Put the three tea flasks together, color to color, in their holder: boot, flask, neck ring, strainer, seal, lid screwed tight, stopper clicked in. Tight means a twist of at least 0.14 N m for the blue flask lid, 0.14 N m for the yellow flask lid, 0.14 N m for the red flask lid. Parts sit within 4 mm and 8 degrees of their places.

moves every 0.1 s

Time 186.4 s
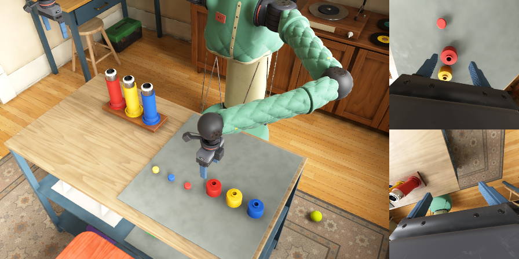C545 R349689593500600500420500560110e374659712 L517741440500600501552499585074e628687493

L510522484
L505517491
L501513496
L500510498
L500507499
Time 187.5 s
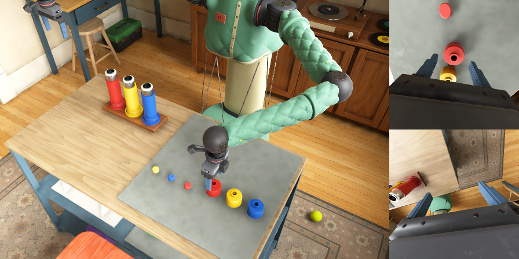C545 R349689593500600500420500560110e374658712 L520750435500600500552500585074e629691493

L499516499
L500523499
L499525499
L500524499
L500519499
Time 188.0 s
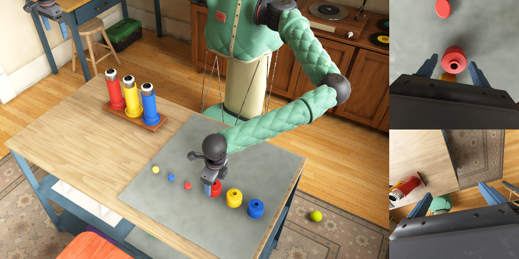C545 R349689593500600500420500560110e374657712 L520760436500600500552500585074e628694493

L500512499
L499506499
hold
L500502499500500500470
L500502499
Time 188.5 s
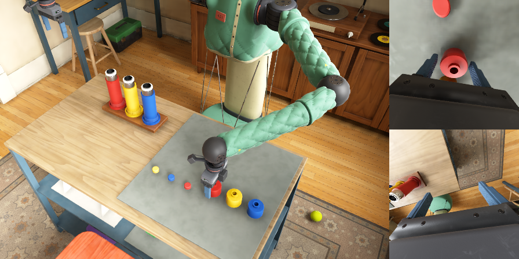C545 R349689593500600500420500560110e374657712 L520762436500600500552500585074e628695493

hold
hold
L500501499500499500500
L499497499500493500500
L498490500500486500500e505491500
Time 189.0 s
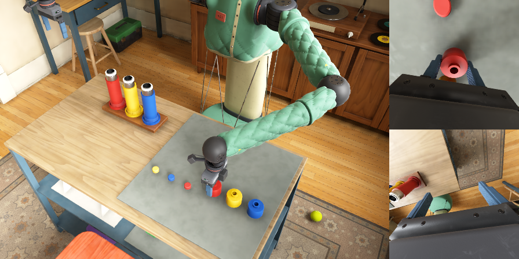C545 R349689593500600500420500560110e374657712 L520762436500600500549500587056e628695493

L492481506500483500500e504487500
L484474514500483500500e502485500
L474473524500483500500e493487498
L467474531501483500500e490488498
L463476535501482500500e484488497
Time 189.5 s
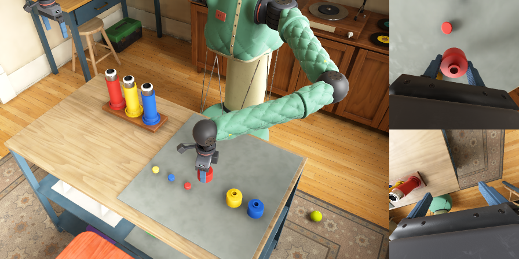C545 R349688594500600500420500560110e374657712 L510749445500600500520500598056e624690492

L462479536501482499500e484488498
L460480537500483500500e479487497
L461482537500483500500
L462483537500483500500
L462482537501483500500
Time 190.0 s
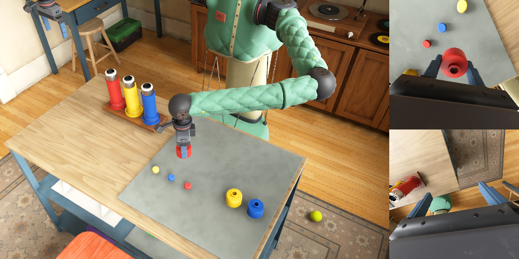C545 R349689593500600500420500560110e374658712 L490737464500600499489501599056e611686491

L462482537501483500500e474487500
Re501499507 L462482537501483500500e472486500
L463482537500482500500e471488501
L463481537500483500500e469487502
L464482537500483500500e468487503
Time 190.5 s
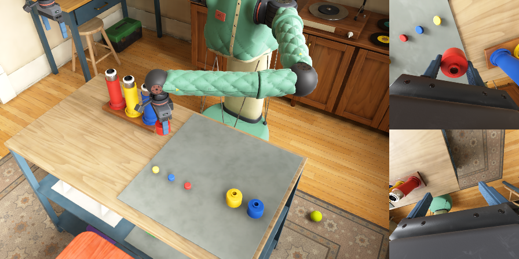C545 R349689594500600500420500560110e374657712 L470727484501600500458501591056e593680491

Re501502506 L464481537500483501500e469485505
L464480538501482501500e467483506
L465480538501483500500
L466478538500483500500
L467480539500483500500
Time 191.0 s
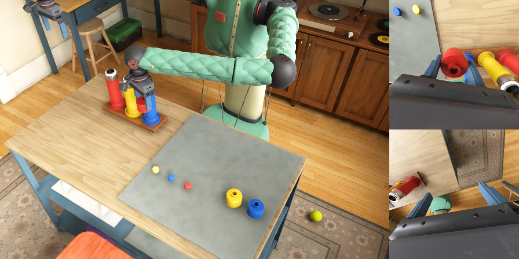C545 R348689593500600500420500560110e374657712 L451716504500600500432500573056e574674494

L467480540500483501500e465482511
L467482540501483501500e463480513
L467482542500483500500
L468485541500483500500
L467487542500483500500
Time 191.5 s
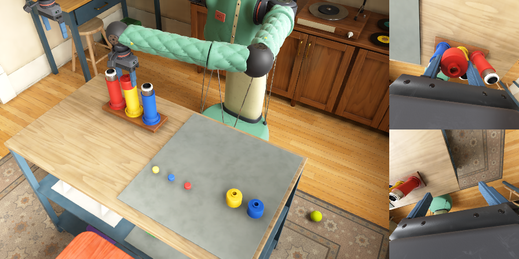C545 R349689594500600500420500560110e374657712 L433705526500600500412500548056e555667501

L467489543501483500500e462484520
L467492544500483501500e461483522
L467496543500483501500e461487523
L472503537500483500500e468493520
L476506531501482500500e470495519
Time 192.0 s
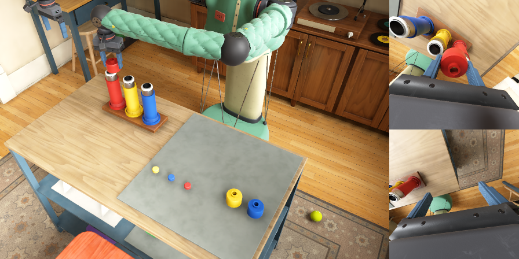C545 R349689594500600500420500560110e374657712 L416701549500600500402500519056e535662511

L483509522500483501500e479496514
L488512516500483501500e486498510
L493512508500483501500
L496513504501482500500
L498511501501483500500
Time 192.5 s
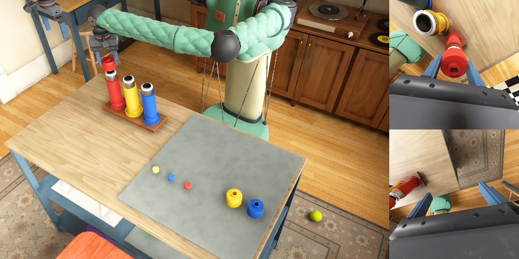C545 R349689593500600500420500560110e374657711 L410706557500600500401500488056e528663515

L499510500500483500500
L500507499500483500500
L501505498500483500500
L501504498500482500500e499492502
L500503498500480500500e498490503
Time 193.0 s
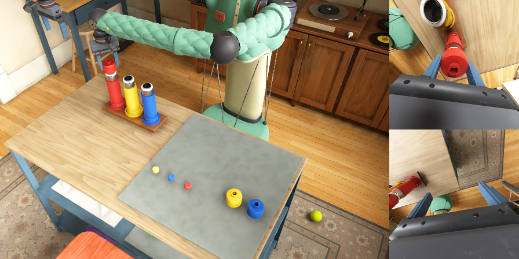C545 R349689594500600500420500560110e374657711 L410709557500600500409500457056e528663515

L500502499500468500500
L500502498500458500500
L500501498500469500500
L500501498500486500500
hold
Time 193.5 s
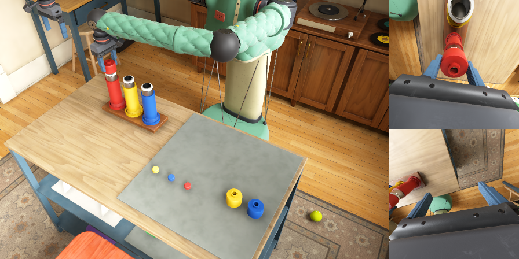C545 R349689594500600500420500560110e374657711 L410710557500600500440500420056e528662515

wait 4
L500500498
hold
hold
hold
L501503499
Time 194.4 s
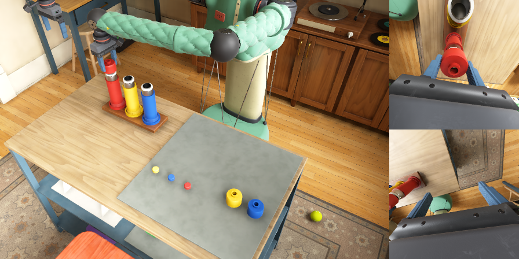C545 R349689594500600500420500560110e374657711 L410709557500600500440500420056e528661515

L501504498e501494501
L501507498
L501510498
L500516499
L500520499
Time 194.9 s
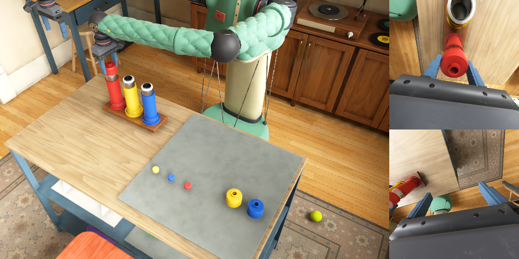C545 R349689594500600500420500560110e374657711 L410713557500600500440500420056e529663515

L500518499
L500513498
hold
hold
hold
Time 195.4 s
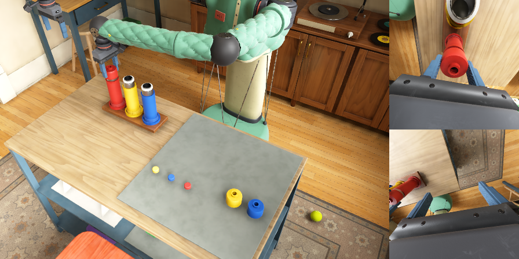C545 R349689594500600500420500560110e374657711 L410717557500600500440500420056e528665515

hold
L500506499500523500500e499499501
L501506499500546500500e500502500
L501505498500556500500e499504500
L500505498501558500500e499505500
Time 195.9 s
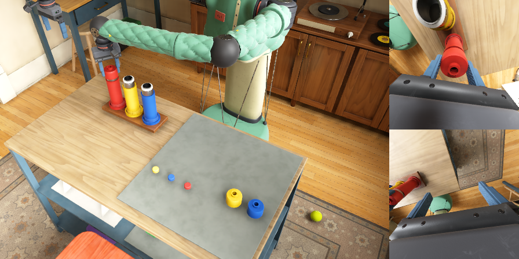C545 R349689594500600500420500560110e374657711 L410717557500600500405500469056e529667514

L500505499500559500500e497504501
L500505499500559500500e497505501
L501505499500558500500e497503501
L501505499500557500500e497504501
L500505499500558499500e498505501
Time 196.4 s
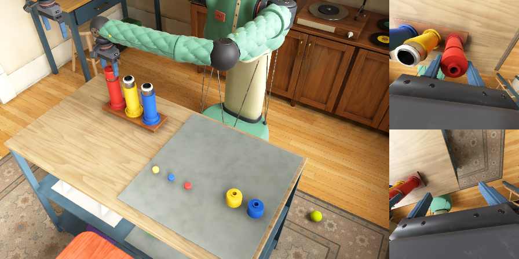C545 R349689594500600500420500560110e374657711 L410717557499600500425500566056e529670514

L500505498500559499500e496504502
L501505498500558499500e499500501
L501505499500558500500e498501501
L501504499500558499500e497501502
L500504499500557499500e497503502
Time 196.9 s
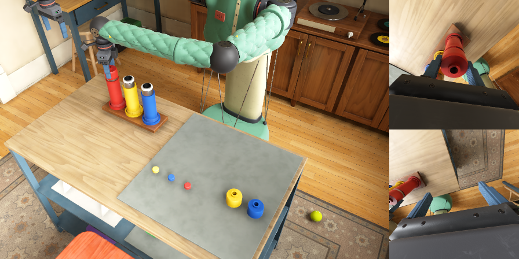C545 R349689594500600500420500560110e374657711 L410717557499600500519500598056e528673514

L501504498500558499500e497501502
L501504498500558500500e498502501
L501504498499558500500e498502501
L500504499499557500500e497500502
L500504498499557500500e497499502
